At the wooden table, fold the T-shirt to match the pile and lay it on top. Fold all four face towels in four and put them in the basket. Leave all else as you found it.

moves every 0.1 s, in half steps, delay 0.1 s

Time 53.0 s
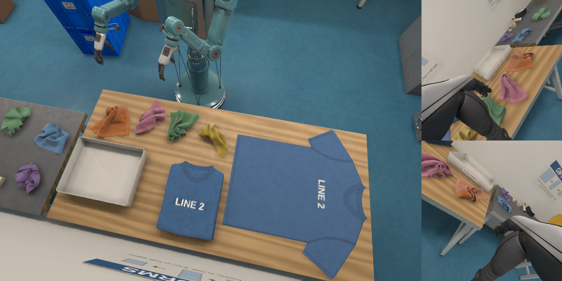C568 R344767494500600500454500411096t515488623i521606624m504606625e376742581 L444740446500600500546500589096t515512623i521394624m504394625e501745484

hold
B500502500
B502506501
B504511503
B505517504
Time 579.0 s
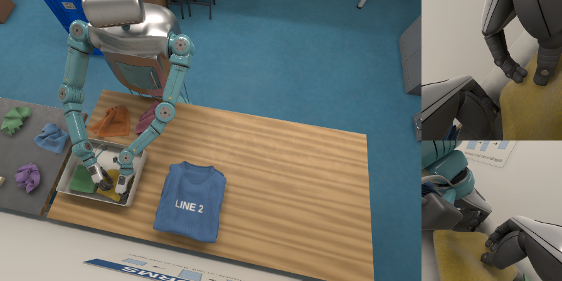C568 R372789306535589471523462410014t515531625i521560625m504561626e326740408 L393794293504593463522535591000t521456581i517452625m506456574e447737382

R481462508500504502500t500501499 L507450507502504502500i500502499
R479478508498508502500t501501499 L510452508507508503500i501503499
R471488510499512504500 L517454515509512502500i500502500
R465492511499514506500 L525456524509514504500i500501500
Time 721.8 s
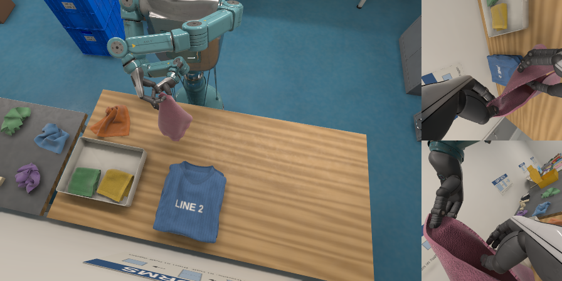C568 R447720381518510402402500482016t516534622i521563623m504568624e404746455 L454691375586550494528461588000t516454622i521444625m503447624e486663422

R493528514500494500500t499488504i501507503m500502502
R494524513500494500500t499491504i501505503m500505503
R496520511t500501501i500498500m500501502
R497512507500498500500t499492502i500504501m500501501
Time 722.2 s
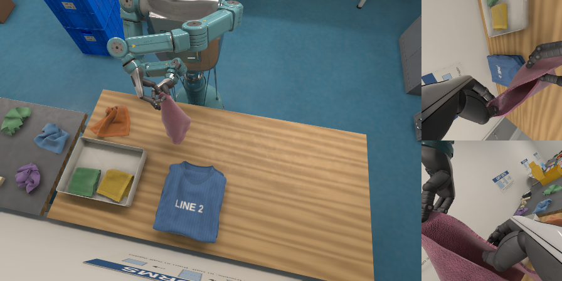C568 R445725384522510403402500478014t516535623i521562625m504566624e400749460 L454691375587550494528461588000t516454622i521444625m503447624e486663422

Ri500504501m500500501
hold
R500500500
hold
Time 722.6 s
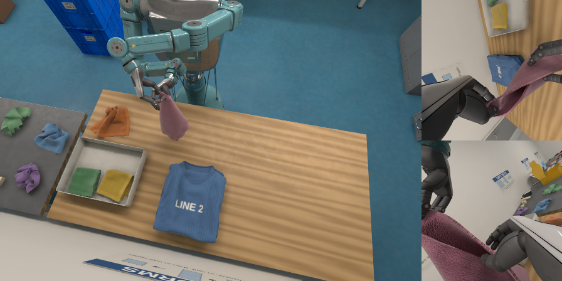C568 R445727384522510403403500478021t515529624i521565625m504565625e398750461 L454691375586550494528461588000t516454622i521444625m503447624e486663422

hold
hold
hold
hold
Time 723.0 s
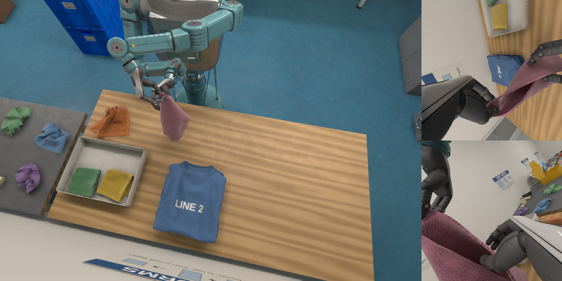C568 R445727384522510403403500478022t515528624i521565625m504565625e399750461 L454691375586550494528461588000t516454622i521444625m503447624e486663422

hold
hold
hold
hold
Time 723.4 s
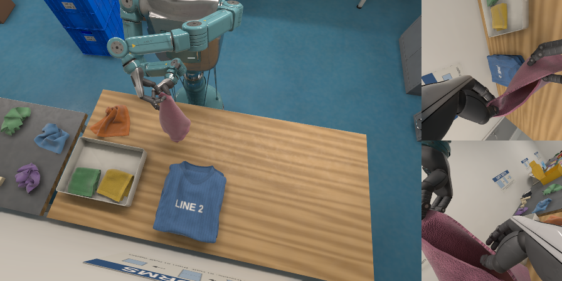C568 R445727384522510403403500478022t515528624i521565625m504565625e399750461 L454691375586550494528461588000t516454622i521444625m503447624e486663422

hold
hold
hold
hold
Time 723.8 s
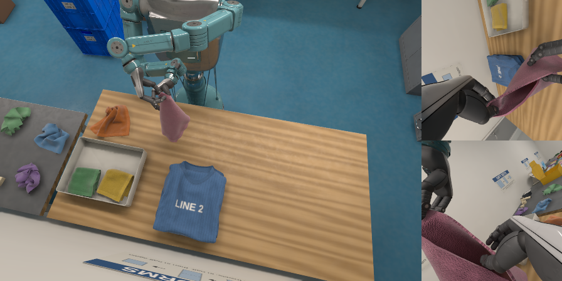C568 R445727384522510403403500478022t515528624i521565625m504565625e399750461 L454691375586550494528461588000t516454622i521444625m503447624e486663422

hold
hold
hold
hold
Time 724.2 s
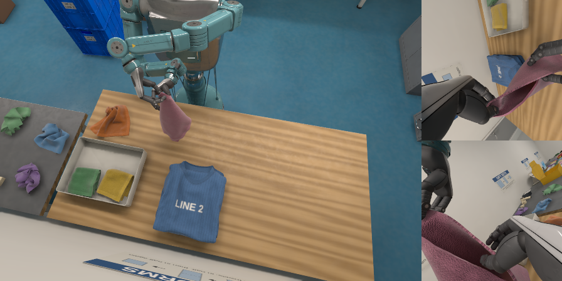C568 R445727384522510403403500478022t515528624i521565625m504565625e399750461 L454691375586550494528461588000t516454622i521444625m503447624e486663422

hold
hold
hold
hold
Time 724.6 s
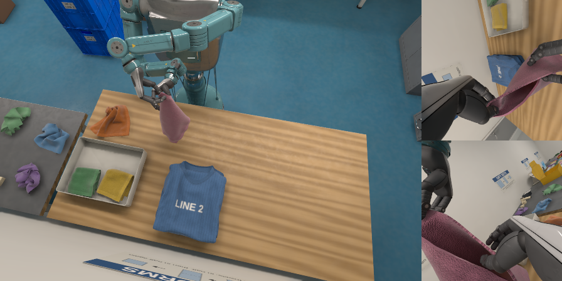C568 R445727384522510403403500478022t515528624i521565625m504565625e399750461 L454691375586550494528461588000t516454622i521444625m503447624e486663422

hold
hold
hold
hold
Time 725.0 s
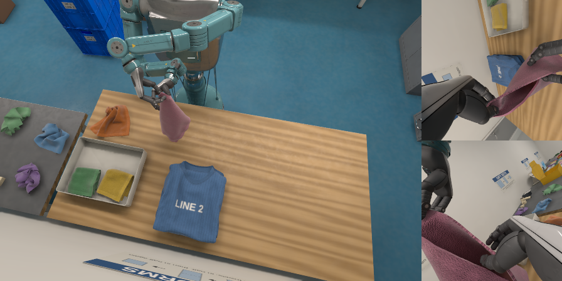C568 R445727384522510403403500478022t515528624i521565625m504565625e399750461 L454691375586550494528461588000t516454622i521444625m503447624e486663422

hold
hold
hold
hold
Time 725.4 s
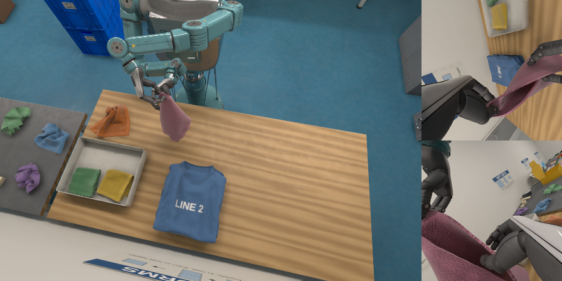C568 R445727384522510403403500478022t515528624i521565625m504565625e399750461 L454691375586550494528461588000t516454622i521444625m503447624e486663422

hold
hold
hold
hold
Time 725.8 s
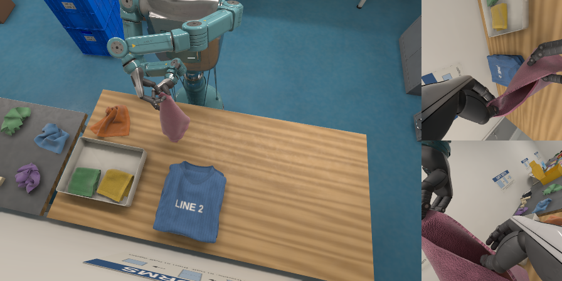C568 R445727384522510403403500478022t515528624i521565625m504565625e399750461 L454691375586550494528461588000t516454622i521444625m503447624e486663422

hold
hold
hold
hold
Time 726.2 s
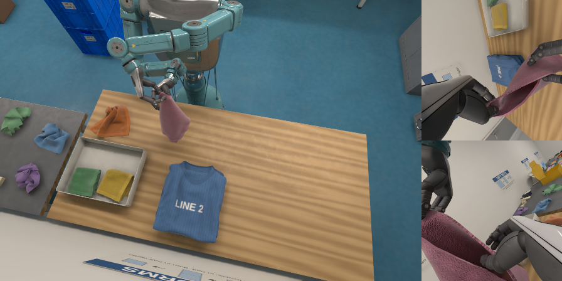C568 R445727384522510403403500478022t515528624i521565625m504565625e399750461 L454691375586550494528461588000t516454622i521444625m503447624e486663422

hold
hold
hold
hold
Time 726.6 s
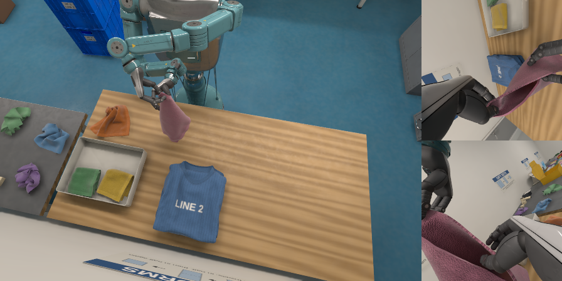C568 R445727384522510403403500478022t515528624i521565625m504565625e399750461 L454691375586550494528461588000t516454622i521444625m503447624e486663422

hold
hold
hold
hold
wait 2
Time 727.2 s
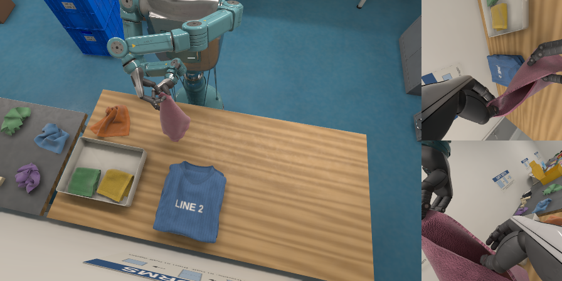C568 R445727384522510403403500478022t515528624i521565625m504565625e399750461 L454691375586550494528461588000t516454622i521444625m503447624e486663422

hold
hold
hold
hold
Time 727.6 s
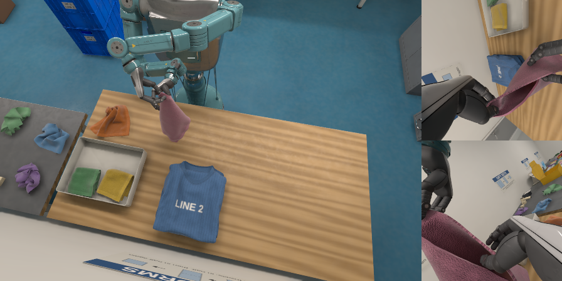C568 R445727384522510403403500478022t515528624i521565625m504565625e399750461 L454691375586550494528461588000t516454622i521444625m503447624e486663422

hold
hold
R500502500
R501508504
R500516508
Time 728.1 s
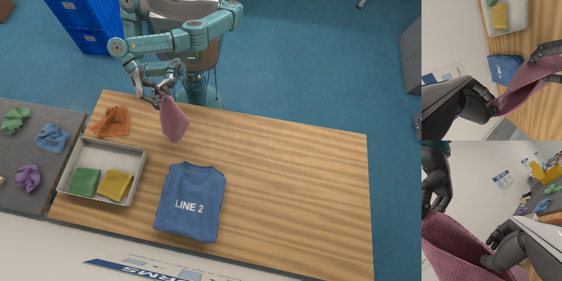C568 R445727384522510403403500478022t515528624i521565625m504565625e399750461 L454691375586550494528461588000t516454622i521444625m503447624e486663422

R498526513502498500500
R499532516
R500536518502498502500
R500534520502498502500
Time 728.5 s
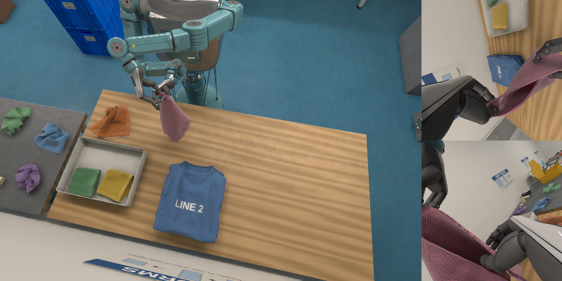C568 R445732387523511403403500477022t515528624i521565625m504565625e397752464 L454691375586550494528461588000t516454622i521444625m503447624e486663422

R500534522
R501532524504498499500
R500528522e501518535
R500522520502498502500e502516532
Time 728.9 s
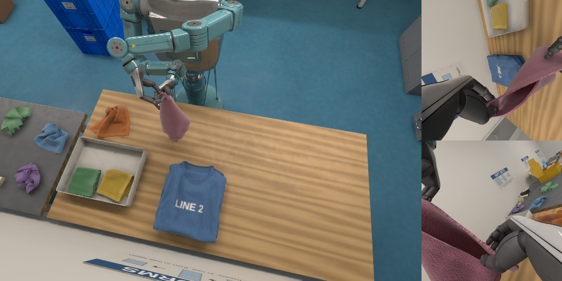C568 R445739391524513404403500475022t515528624i521565625m504565625e396755469 L454691375586550494528461588000t516454622i521444625m503447624e486663422

R501516516502500502500
R500512512
hold
hold
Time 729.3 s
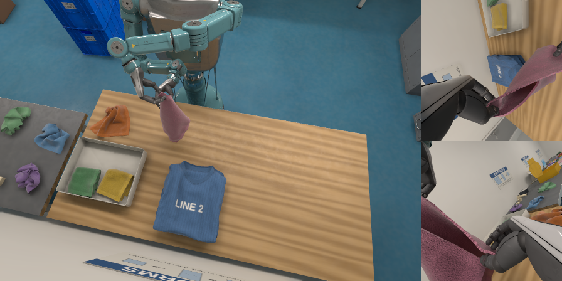C568 R445743395525514404403500475022t515528624i521565625m504565625e396757474 L454691375586550494528461588000t516454622i521444625m503447624e486663422

R500500500
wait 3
Rt500503500i500497500m500497500
Rt501507499i500496499m500497499
Rt500502500i500498500m500498500
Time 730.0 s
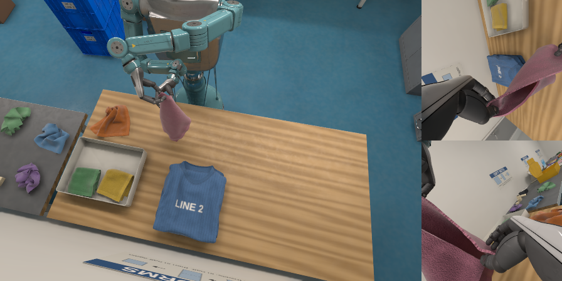C568 R445743395525514404403500475021t515529624i521565625m504565625e396757474 L454691375586550494528461588000t516454622i521444625m503447624e486663422

Rt501507498i500495499m500497499
Rt501511497i500492498m500496499
Rt501513496i500491497m500495498
Rt501513496i499492497m500495498
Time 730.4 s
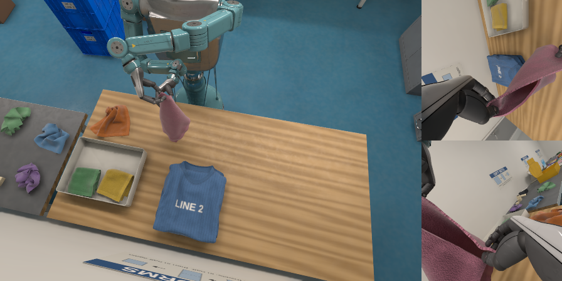C568 R445743395525514404403500475009t516536623i521559624m504561625e396757474 L454691375586550494528461588000t516454622i521444625m503447624e486663422

Rt502519492i499487495m500493497
Rt502522489i499484493m501493497
Rt503525487i499481492m501492497
Rt503526486i499480491
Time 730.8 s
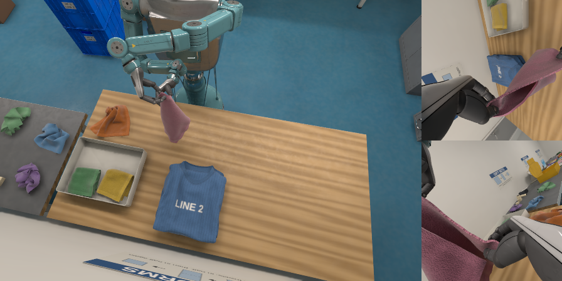C568 R445743395525514404403500475000t516542621i521557624m504555622e396757474 L454691375586550494528461588000t516454622i521444625m503447624e486663422

Rt503526486m500493498
Rt504527485i500479490m500493497
Ri502478490m500493497
Rt505528485
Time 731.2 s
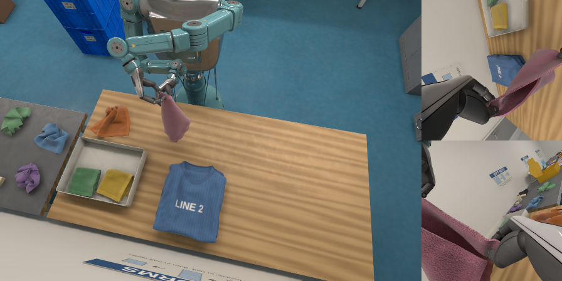C568 R445743395525514404403500475000t514543621i517557624m504553622e396757474 L454691375586550494528461588000t516454622i521444625m503447624e486663422

hold
Ri500477490m500492497
Rt504529484i499477489
Rm501492496
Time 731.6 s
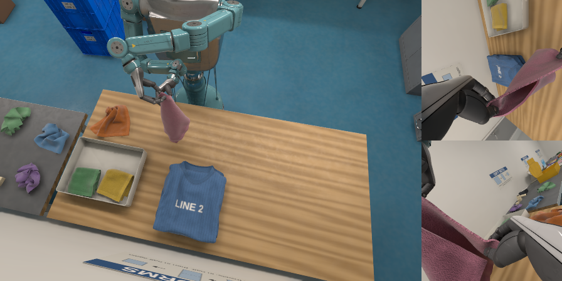C568 R445743395525514404403500475000t516543622i520556624m504553623e396757474 L454691375586550494528461588000t516454622i521444625m503447624e486663422

Rt504530484i499476489m501492496
hold
hold
Rt503531483m501491496
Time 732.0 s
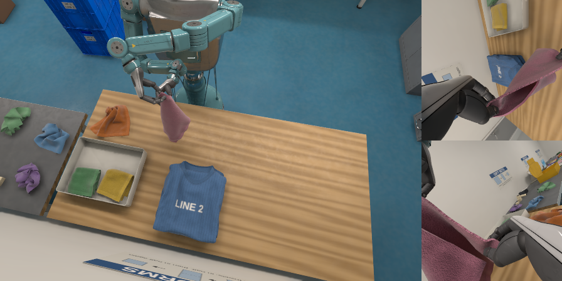C568 R445743395525514404403500475000t517543622i522555625m504552623e396757474 L454691375586550494528461588000t516454622i521444625m503447624e486663422

Ri497476488
hold
hold
Rm501491495
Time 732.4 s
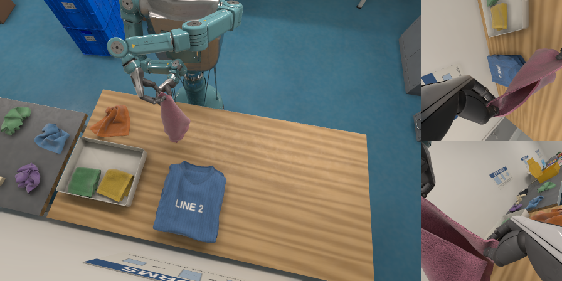C568 R445743395525514404403500475000t516543622i522555625m504551623e396757474 L454691375586550494528461588000t516454622i521444625m503447624e486663422

hold
hold
hold
hold
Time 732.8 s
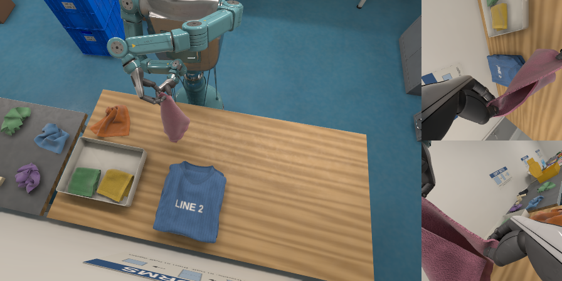C568 R445743395525514404403500475000t516543622i522555625m505551623e396757474 L454691375586550494528461588000t516454622i521444625m503447624e486663422

hold
hold
hold
hold
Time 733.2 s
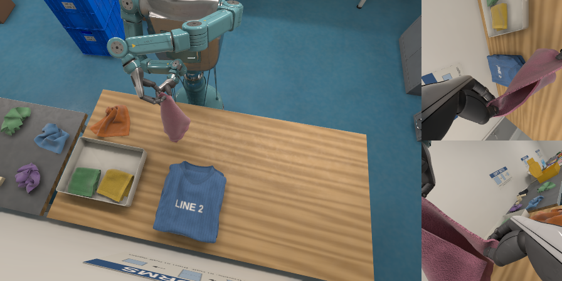C568 R445743395525514404403500475000t517543622i522555625m505551623e396757474 L454691375586550494528461588000t516454622i521444625m503447624e486663422

hold
hold
R490496502502492502500 L502498500497498505500
R478490502504484501500 L506498499492494512500
R465482501507478503500 L508498500487492519500
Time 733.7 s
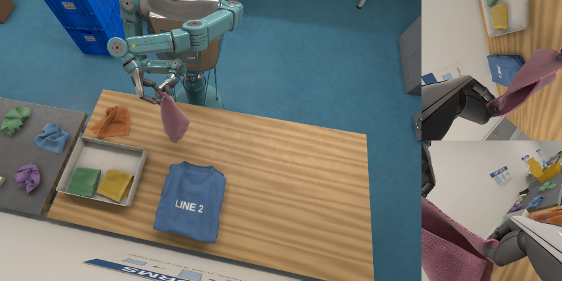C568 R445743395527515405404500473000t517543622i522555625m505551623e394757475 L454691375586551494528462588000t516454622i521444625m503447624e487663422

R459478500507472505500 L512500500484490524500
R457478500507470505500e403466507 L515502501483488528500
R459478498507468505500 L515504501481488528500e546488483
R462478495507468505500 L515502501481488526500e547480491
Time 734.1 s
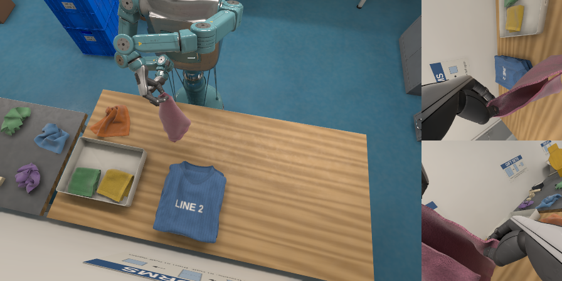C568 R437739396543521412410499455000t517543622i522555625m505551623e377753476 L456692375577564494527477593000t516454622i521444625m503447624e495661418

R466480494509468504500 L515504501483488526500e544476495
R470480492507470505500 L515504501483488526500e542480496
R476482491506472509500 L515506501485488525500e540480498
R480484490505474515500 L515508503488490523500e539476502
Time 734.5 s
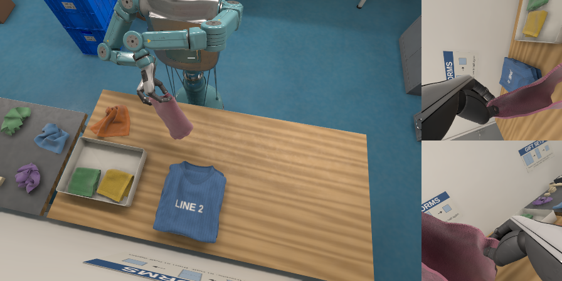C568 R431735395561527426423499436000t517543622i522555625m505551623e359742478 L458693375564576490522495598000t516454622i521444625m503447624e505657417

R483486487503478524500 L517510503491492518500e529476504
R485486485500480529500 L517512503491492516500e529480504
R486488482500480529500 L517516503491492514500e529490500
R486488480500480529500 L517518505491492514500
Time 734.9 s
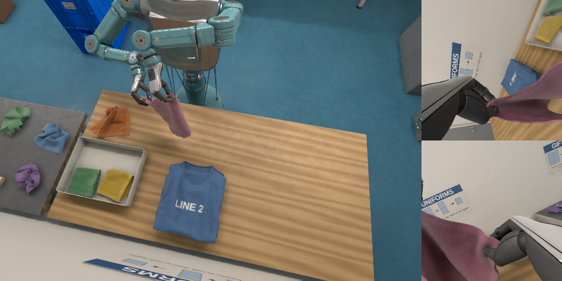C568 R428732393568539438436490424000t517543622i522555625m505551623e349730477 L461696376553584487515506599000t516454622i521444625m503447624e512652417

R486490478500480529500 L519518504493492516500
R487488476500480529500 L519520504493492516500
R489488476500480529500 L517522505491492516500
R491488473500480529500 L518524507491492514500e528500498
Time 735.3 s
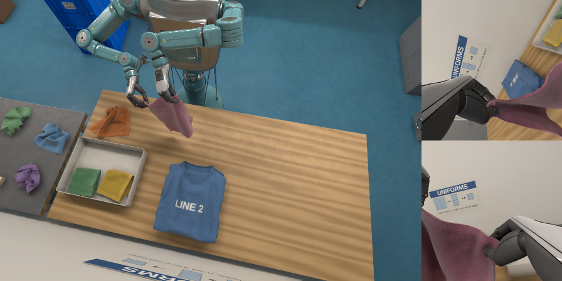C568 R425730388567553447451477416000t517543622i522555625m505551623e345720475 L465700377544588484508514599000t516454622i521444625m503447624e518653416

R491490473500480529500 L520524506493492514500e524488506
R493488473500480529500 L520522506493492516500e523492504
R495488473500480529500 L518522507491492516500
R497488472499480527500 L518524509491490516500
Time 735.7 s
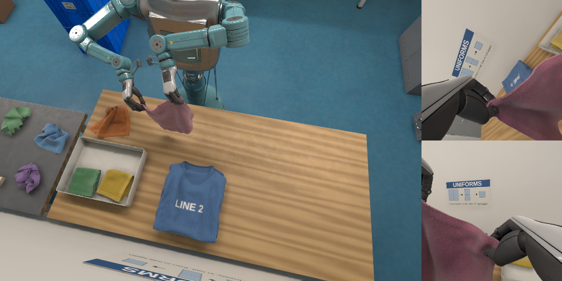C568 R423729383561566457470468410000t517544622i522555625m505551623e343711471 L469705378535592481501520598000t516454622i521444625m503447624e524652416

R498488470501480526500 L518524507493486516500
R502488469501478526500 L518526509494484513500
R506488466501478526500 L518526509493484514500e510500500
R509488466501478526500 L518528509493484516500e507488507
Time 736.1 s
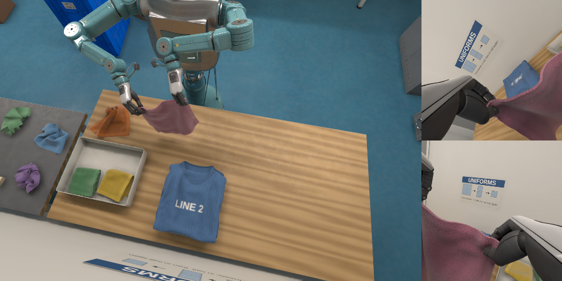C568 R422727377553578465491465407000t517544622i522555625m505551623e344702465 L472710380527594478489526596000t516454622i521444625m503447624e528655415

R513488463501478526500 L518528511493484516500
R515488462503478526500 L518528511495484515500
R517488460503478526500 L518528511495484515500
R517488462501480524500e539452460 L516528511494484513500e505512495
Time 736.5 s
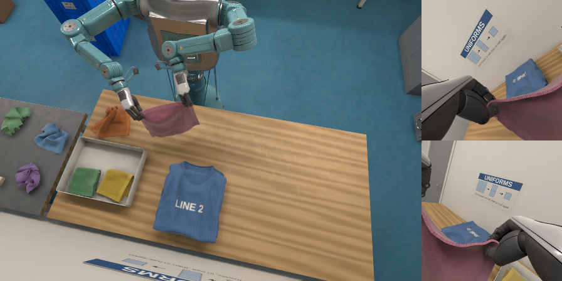C568 R424725370542587474513466407000t517544622i522555625m505551623e349691456 L475716382519595476475529593000t516454622i521444625m503447624e530655415

R518490468500482522500 L514524509494488511500e500502500
R513492475501486516500 L510518508496490509500e498494502
R509496484500490510500 L507512505497494507500e499490504
R504498491499496506500 L504508501498496502500
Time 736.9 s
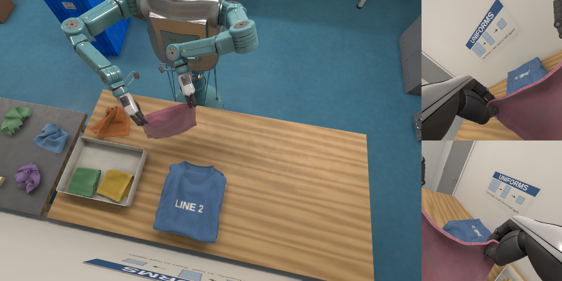C568 R427723363531593480530471409000t517544622i522555625m505551623e357683449 L478721384512596473464529588000t516454622i521444625m503447624e531656415

hold
hold
hold
hold
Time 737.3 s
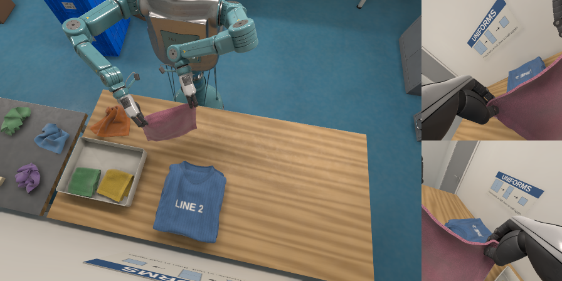C568 R428723362529594481533471410000t517544622i522555625m505551623e358683448 L479722384512596473462530588000t516454622i521444625m503447624e530655415

hold
hold
hold
hold
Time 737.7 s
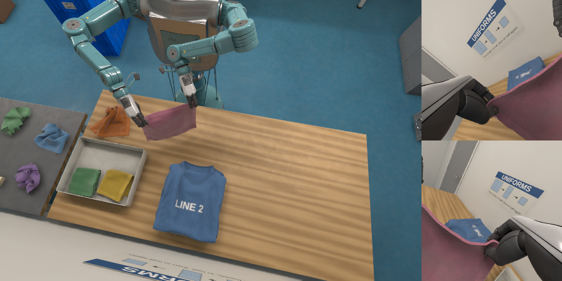C568 R428723362529594481532471410000t517544622i522555625m505551623e358683448 L479722384512596473462530588000t516454622i521444625m503447624e530655415

hold
hold
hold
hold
